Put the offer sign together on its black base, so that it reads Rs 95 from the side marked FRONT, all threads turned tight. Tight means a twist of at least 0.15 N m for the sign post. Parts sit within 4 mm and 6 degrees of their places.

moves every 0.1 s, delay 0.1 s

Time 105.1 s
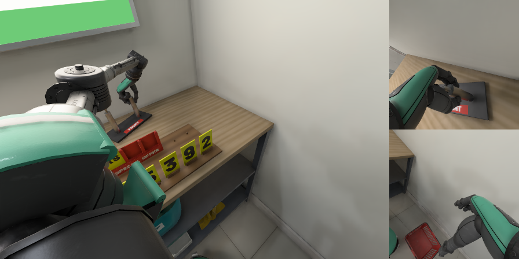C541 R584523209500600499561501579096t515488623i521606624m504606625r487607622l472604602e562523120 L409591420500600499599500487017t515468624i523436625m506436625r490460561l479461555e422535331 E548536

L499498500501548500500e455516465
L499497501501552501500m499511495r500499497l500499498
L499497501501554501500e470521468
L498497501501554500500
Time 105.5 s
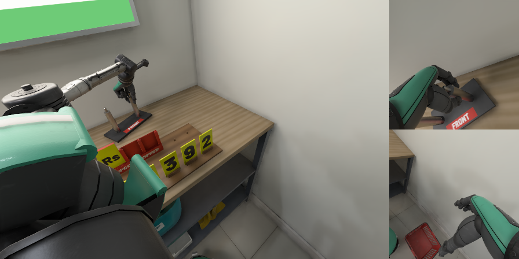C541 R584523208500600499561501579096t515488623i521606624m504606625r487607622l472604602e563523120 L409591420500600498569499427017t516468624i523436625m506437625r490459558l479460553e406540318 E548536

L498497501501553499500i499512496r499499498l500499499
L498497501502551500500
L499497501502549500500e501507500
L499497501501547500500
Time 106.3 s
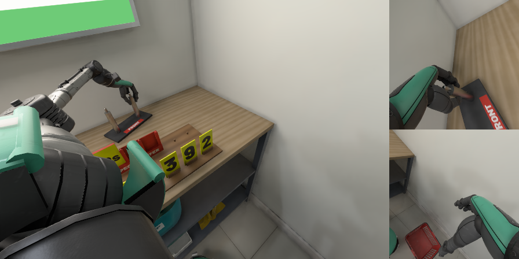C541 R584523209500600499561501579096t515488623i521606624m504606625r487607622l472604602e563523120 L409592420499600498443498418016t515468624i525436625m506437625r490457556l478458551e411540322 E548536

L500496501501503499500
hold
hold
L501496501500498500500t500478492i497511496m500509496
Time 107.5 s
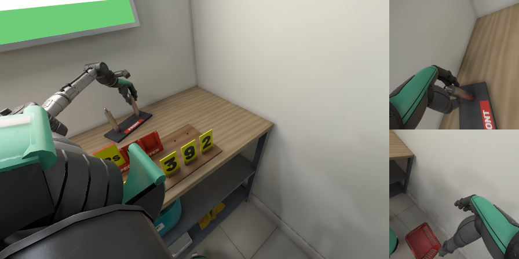C541 R584523209500600499561501579096t515488623i521606624m504606625r487607622l472604602e563523120 L409591420500600499502499400027t516473625i525431625m506432625r490457556l478458551e403545313 E548536

L502500500500451500500t499502500r500501504l500502505
L501500500500450500500r500501507l501501503
L501500501499450500500l502502503
L501501500499450500500r500501505l501501503
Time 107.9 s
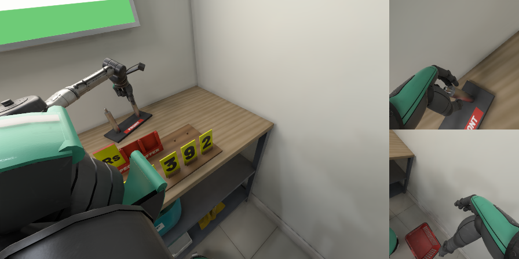C541 R584523209500600499561501579096t515488623i521606624m504606625r487607622l472604602e563523120 L409591420501600500566500425031t515476624i524430625m506431625r490460563l478460555e408539320 E548536

L501501500499450500500r500500502l501501503
L501501499499454500500l500500502
L501501499498459500500
L501501499498465500500m501499500l500500501
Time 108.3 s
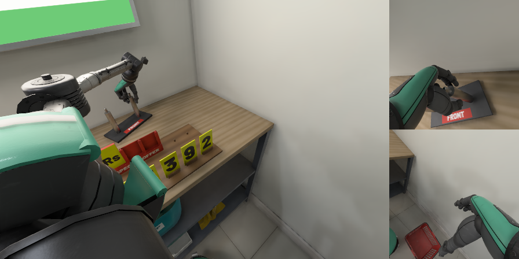C541 R584523209500600499561501579096t515488623i521606624m504606625r487607622l472604602e563523120 L409591421501600501598499482031t515476625i524430625m506431625r490460566l479461558e425534333 E548536

L502500499499479500500
hold
L499499499500499500500
hold
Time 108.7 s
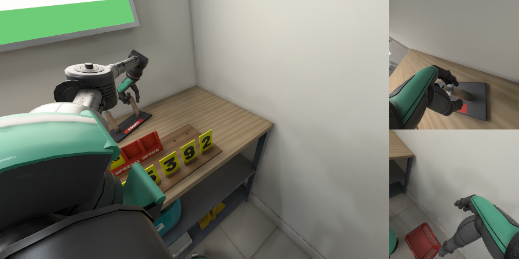C541 R584523209500600499561501579096t515488623i521606624m504606625r487607622l472604602e562523120 L409591420500600500600500507031t515476625i524430625m507430625r490460566l479461559e434534337 E548536

Lt500496500i500503500m500503500
Lt500490500i500509500m500508500
Lt500489500i500511500m500511500
Lt501493498i500503499m499503499
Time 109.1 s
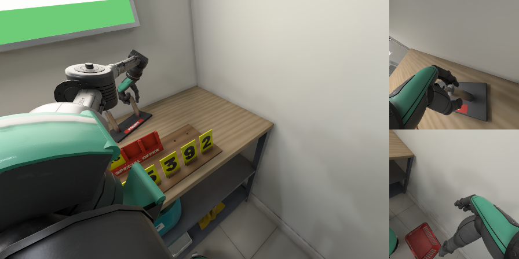C541 R584523209500600499561501579096t515488623i521606624m504606625r487607622l472604602e563523120 L409591421500600500600500508021t515470625i524434626m507434625r490460566l479461559e434534337 E548536

Lt502485494i499506497m499505497r500500497l500499498
L501500500t503475489i498511495m499509494l501500497
L500499500500503500500t503475490i498512496r500500497l501499497
L499498500500516500500t503476491i498514496m500512496r500500497l501499498
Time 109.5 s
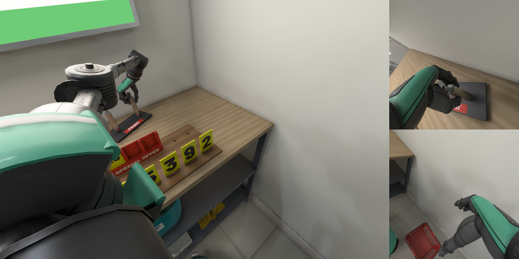C541 R584523209500600499561501579096t515488623i521606624m504606625r487607622l472604602e563523120 L409591420500600500600500507017t515467623i524435625m506436624r490460563l479461557e434534337 E548536

L498497500500529501500r500500497l501500498
L498497500501538500500r500500497l500500498
L498497501501545500500t503475490m500511495r500500497l500500498
L499497501501551500500e458519464
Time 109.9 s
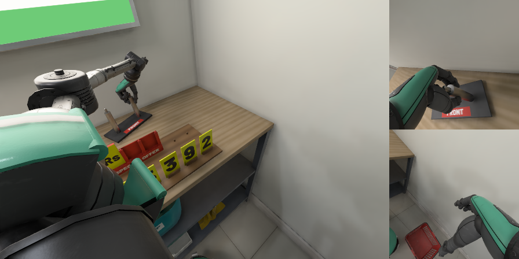C541 R584523209500600499561501579096t515488623i521606624m504606625r487607622l472604602e563523120 L409592420500600499594499466017t515468624i524436625m506437625r490460560l479460554e415536326 E548536

L499497501501554501500t503474489m499510495r500499498l500499498
L499497501501554500500e474521470
L498497501501553500500
L499497501502552500500r500499498l500499499
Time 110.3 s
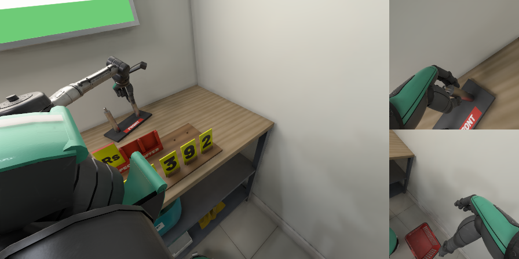C541 R584523208500600499561501579096t515488623i521606624m504606625r487607622l472604602e563523120 L409591420500600498553498415017t515468624i524437625m505437624r490459558l479459552e405542316 E548536

L498496501502551500500
L499496501501549500500e506505506
L499497501501547500500r499498499
L501498501501545500500
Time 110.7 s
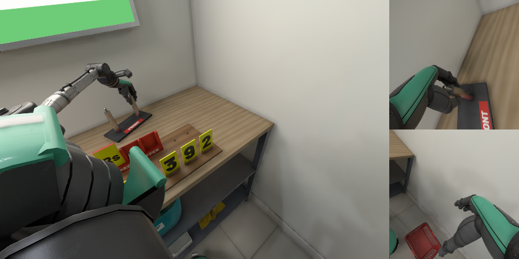C541 R584523209500600499561501579096t515488623i521606624m504606625r487607622l472604602e563523120 L409592420499600498476498403016t516468624i525436625m505438624r490458556l478459551e405545316 E548536

L500497501501537500500
L500495501501520500500
Lt501475490i497513495m501509496
hold
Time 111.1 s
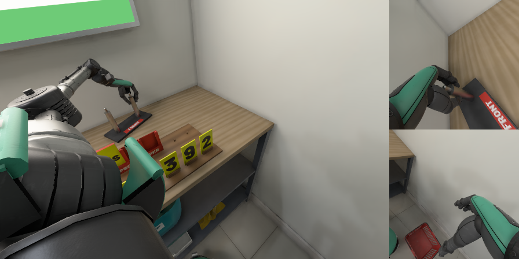C541 R584523209500600499561501579096t515488623i521606624m504606625r487607622l472604602e563523120 L409592420499600499439499421016t516468624i525436625m505438624r490457556l478458551e412540323 E548536

hold
L501496500501499499500t500486496i499508498m500505498
L501496500501497500500t500499500i500501500m499501500
L501497500500490500500t500501500i500499500m499499500
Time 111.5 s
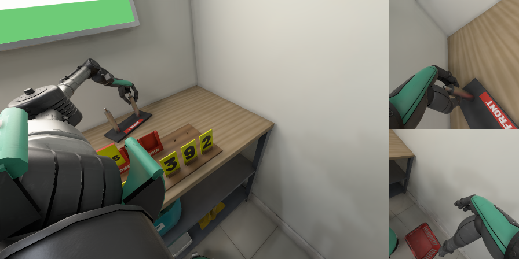C541 R584523209500600499561501579096t515488623i521606624m504606625r487607622l472604602e563523120 L409592420500600500440500420018t516469624i524435625m506437624r490457556l478458551e411541322 E548536

L500498500499481500500t500501500i500498500m500498500
L500499500499468499500t501500499i500497500m500497500
L500499500500459500500t501501499i500497500m500497500
L500499500501454500500t500505500i500497500m500496500r500501502l500501502e486505482
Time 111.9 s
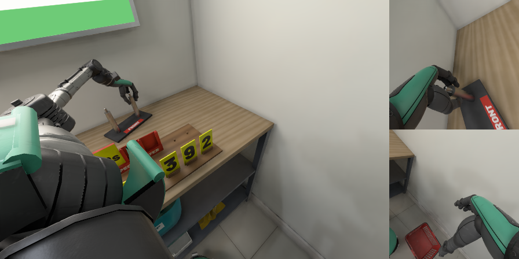C541 R584523209500600499561501579096t515488623i521606624m504606625r487607622l472604602e563523120 L409591420500600499469499405023t516472624i524433625m506435625r490457556l478458551e405544315 E548536

L501500500501453500500t500505500r500502506l500501503
L501501500500452499500t499504500r500501504l501503504
L501501500499451499500t499501500r501503504l501501505
L500501500499450500500m501499500r501502504
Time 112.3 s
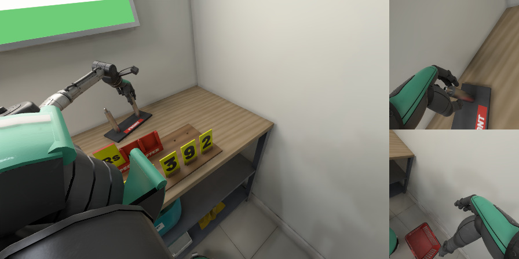C541 R584523209500600499561501579096t515488623i521606624m504606625r487607622l472604602e563523120 L409591420501600500535499406031t515477624i524431625m506431625r490459560l478461555e404542315 E548536

L501501500499450500500m501499501l500500503
L501501500499450500500r500500502
L501501499499450500500r499500502l500500502
L500501499499453500500
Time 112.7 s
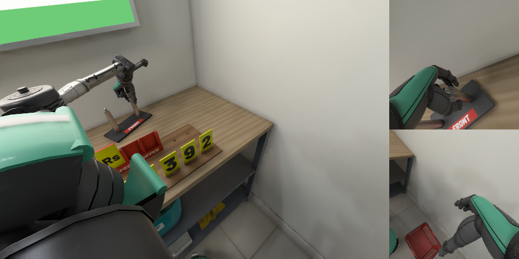C541 R584523209500600499561501579096t515488623i521606624m504606625r487607622l472604602e563523120 L409591421501600501588499452031t515476624i524431625m507430625r491461564l478461558e415536326 E548536

L500500499498458500500r500499501
L501501498498465500500r500499501
L502501498499479500500
hold
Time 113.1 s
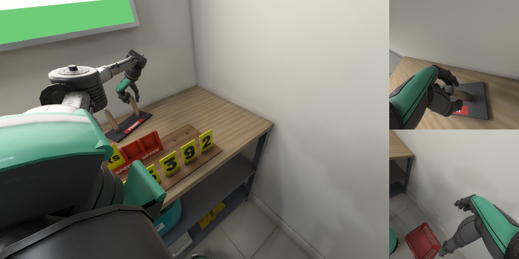C541 R584523209500600499561501579096t515488623i521606624m504606625r487607622l472604602e563523120 L409591420501600500600499505031t515476624i524431625m507430626r490460566l478461560e433534336 E548536

hold
hold
hold
Lt500497500i499503500m500504500
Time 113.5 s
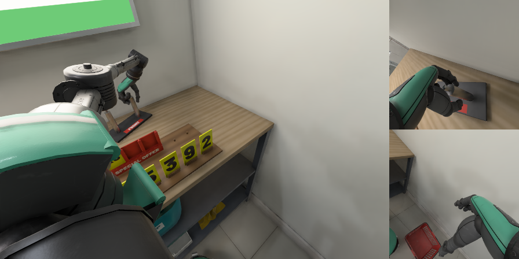C541 R584523209500600499561501579096t515488623i521606624m504606625r487607622l472604602e563523120 L409591420501600500600499507031t515476624i524431625m507430626r490460566l478461560e434534337 E548536

Lt500492500i499509500m500510500
Lt500491500i500508500m500508500
Lt501495499i500502499m499502498r500500499l501500499
Lt501488496i499505497m499505496r500500497l501500497
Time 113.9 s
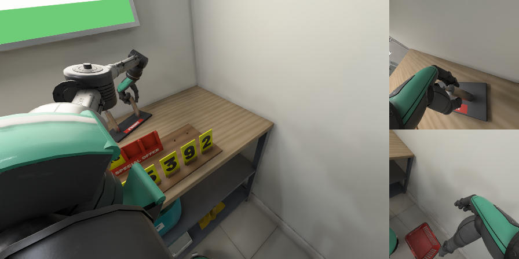C541 R584523209500600499561501579096t515488623i521606624m504606625r487607622l472604602e563523120 L409591420500600500600499507020t515470624i524436626m507436626r490460566l478461560e434534337 E548536

Lt502478491i498510495m499510494
L500499500500503501500t502479491i498512496r500500497
L499498500500516501500t503478492i498515496m500513496r500500497l500500498
L499497501500529500500l501500498
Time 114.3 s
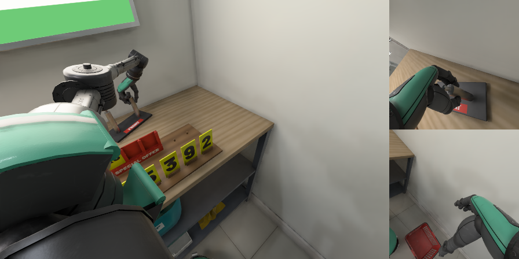C541 R584523209500600499561501579096t515488623i521606624m504606625r487607622l472604602e563523120 L409591420500600500600500504017t515467623i524435625m506436624r490460563l479461557e429534335 E548536

L499497501500538500500i498514496r500500497l501499498
L499498501501545500500t503477491m500511495r500500497l500499498
L499497501501551500500e458516464
L499497501501554500500t503475490i498512496r500499497l500500498
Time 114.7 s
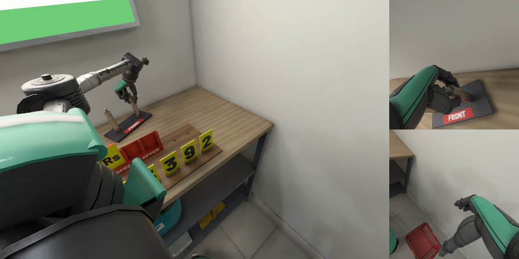C541 R584523209500600499561501579096t515488623i521606624m504606625r487607622l472604602e563523120 L409591420500600499586500449017t515469624i524437625m506438625r490460559l479460554e411538322 E548536

L500497501501554500500
L500497501501553500500m499510495l500499498
L500497501501551500500e490510485
L500496501501549500500r499499499
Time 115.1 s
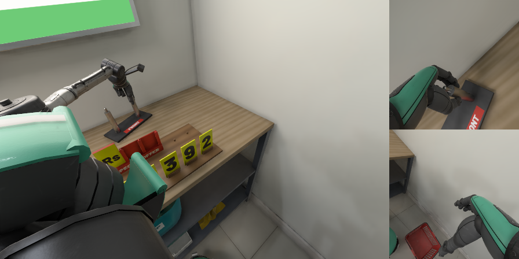C541 R584523209500600499561501579096t515488623i521606624m504606625r487607622l472604602e563523120 L409592420499600498528498404017t515469623i524437625m506438625r490459557l478459552e403543313 E548536

L500497501501548500500
L500497501501546500500
L500498500501545499500r500498499
L501497501501537499500
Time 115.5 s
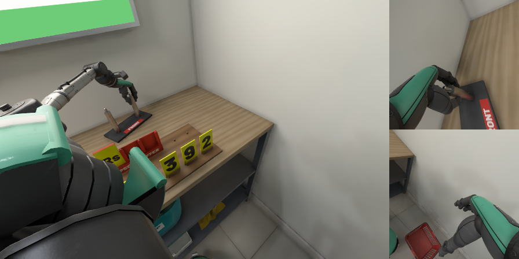C541 R584523209500600499561501579096t515488623i521606624m504606625r487607622l472604602e563523120 L409592420499600498462498407017t515469623i524436625m506438625r490458556l478458551e407542318 E548536

L501496501501521499500
L501496501501507500500
L501496500
hold
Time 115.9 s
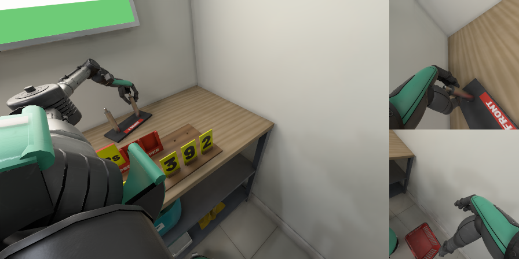C541 R584523209500600499561501579096t515488623i521606624m504606625r487607622l472604602e563523120 L409592420500600499439499421017t516469623i524436625m506438625r490457556l478458551e412539323 E548536

hold
L501496500500499500500t500485496i499508498m500506498
L501496500500497500500t500497500i500501500m500501500
L501497500500490500500t500501500i500499500m500499500
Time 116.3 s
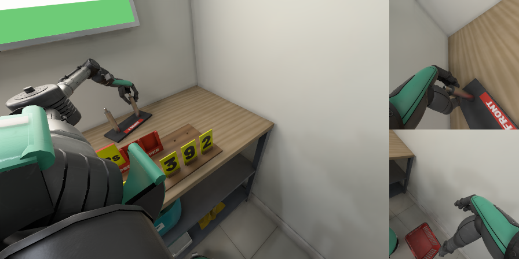C541 R584523209500600499561501579096t515488623i521606624m504606625r487607622l472604602e563523120 L409592420500600499440499420018t515470624i524436625m506438625r490457556l478458551e411539322 E548536

L500498500500481500500i500498500m500498500e485513484
L499499500500469500500t501500499i500497500m500498500
L500499500500459499500t501501500i500497500m500497500
L500499500500454500500t501504500i500496500m500495500r500502502l500501502
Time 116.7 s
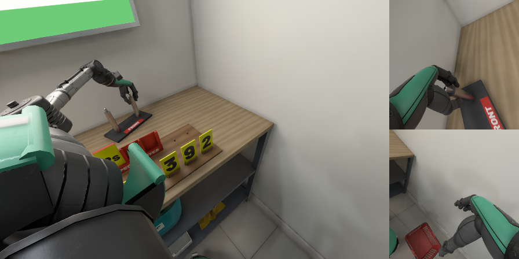C541 R584523209500600499561501579096t515488623i521606624m504606625r487607622l472604602e563523120 L409591420500600499477499403023t515472624i524433625m506435625r490457556l478458551e405544315 E548536

L501500500500453500500t500505500r500501504l501503503
L501501500500452500500r500503504l501502505e501495501
L501501500500450500500t499501500r500501506l500501503
L501501500500450500500i499500500r500501503l500500502
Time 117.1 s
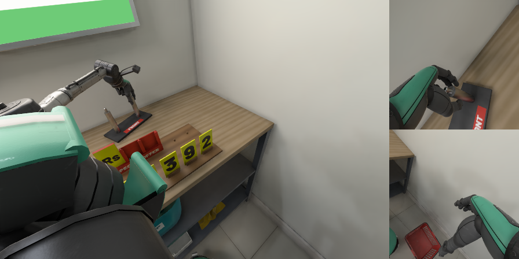C541 R584523209500600499561501579096t515488623i521606624m504606625r487607622l472604602e563523120 L409591420501600500544499410031t515477624i524430625m506431625r490460561l478461556e404541315 E548536

L501501500499450500500m500499500r500500502l500500502
L500502499499450500500r500500502l501501502
L500501499499450500500l501500502
L501501499498454500500r500500502l501500502
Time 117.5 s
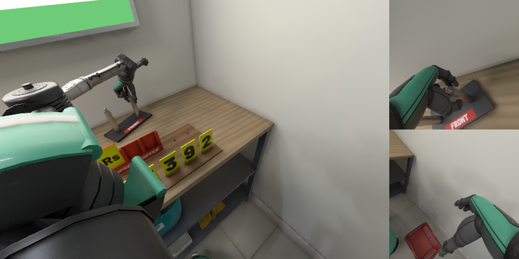C541 R584523209500600499561501579096t515488623i521606624m504606625r487607622l472604602e563523120 L409591421501600501592500460031t515476624i523430625m506430625r490460564l479462558e415536326 E548536

L501501499498459500500r500500502e551488533
L501502499498465500500
L500499499499478500500
hold
